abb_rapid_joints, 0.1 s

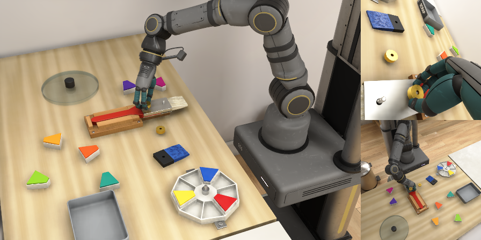R joints 9 14 -32 103 48 68 -102, 434 -152 47, -1 -1 -100, 74 68 -1, 17, tips 10 25 104, 19 55 105, 3 55 105. Torso joints 348. Base. Camera 716 878 843, -27 -73 -63, -94 35 0
MoveAbsJ [9.0,14.1,-31.7,102.9,47.8,68.0,-102.3], vmax, fine, tool0;
g_MoveTo 17.1;
Set_thumb [9.6,25.1,103.7];
Set_index [19.1,54.8,105.0];
Set_middle [2.7,54.8,105.1];
Set_torso [347.7];
Set_base [0.0,0.0,0.0];

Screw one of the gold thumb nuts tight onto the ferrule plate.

MoveAbsJ [1.5,0.5,-32.2,117.3,38.6,40.4,-67.6], vmax, fine, tool0;
g_MoveTo 2.1;
Set_thumb [14.3,44.3,96.5];
Set_index [17.2,42.4,100.5];
Set_middle [3.5,48.0,102.4];
Set_base [0.1,-0.2,0.0];
